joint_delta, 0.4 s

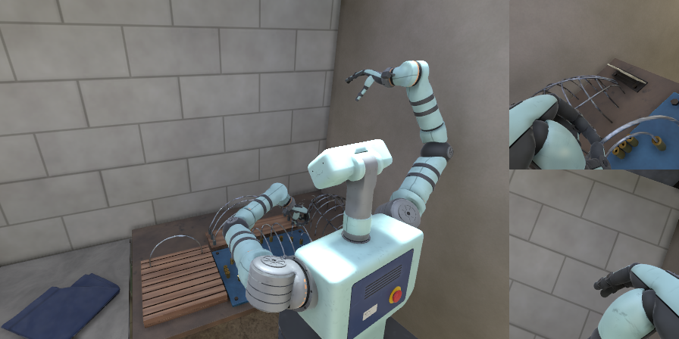R joints 137 97 -60 90 -118 99 -160, 378 -352 687, 62 35 -70, 78 -28 55, 81, tips 13 -10 103, 18 89 104, 3 90 105. L joints 84 8 -64 64 123 -74 -16, 418 -191 118, -13 -5 -99, 20 98 -8, 0, tips 15 -33 90, 16 -43 91, 5 -38 53. Torso joints 290. Base. Camera -331 513 827, 78 -48 -40, -53 -85 0

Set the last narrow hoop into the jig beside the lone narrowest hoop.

L492502496507485512499500t503483489i504516487m500500500 B500500500
